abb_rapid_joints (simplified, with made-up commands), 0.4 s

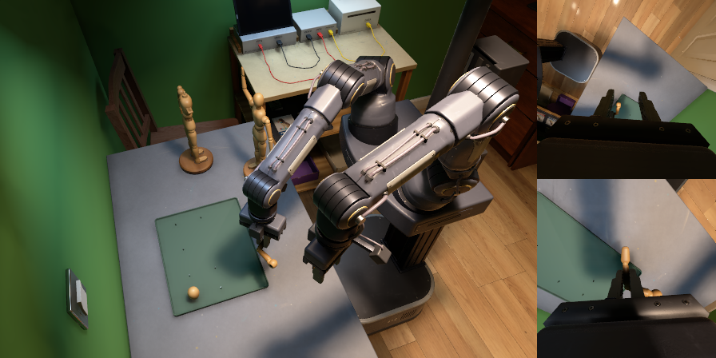R joints -47 75 -28 52 11 67 167, 536 141 130, 1 0 -100, -69 72 0, 11. L joints -15 21 -34 77 -8 80 104, 474 364 342, 0 0 -100, 87 49 -1, 44. Torso joints 582. Base. Camera 707 696 1088, -20 -60 -77, -95 33 -1
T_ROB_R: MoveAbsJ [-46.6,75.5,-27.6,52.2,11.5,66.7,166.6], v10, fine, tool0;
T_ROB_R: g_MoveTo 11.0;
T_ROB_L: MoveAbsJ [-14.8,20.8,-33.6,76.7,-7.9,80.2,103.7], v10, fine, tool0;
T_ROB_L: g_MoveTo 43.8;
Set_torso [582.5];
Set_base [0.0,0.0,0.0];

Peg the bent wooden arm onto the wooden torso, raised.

T_ROB_R: MoveAbsJ [-50.2,72.1,-27.7,55.0,11.5,68.4,168.7], v100, fine, tool0;
T_ROB_R: g_MoveTo 0.0;
T_ROB_L: MoveAbsJ [-14.8,20.8,-33.5,76.6,-7.9,80.2,103.7], v10, fine, tool0;
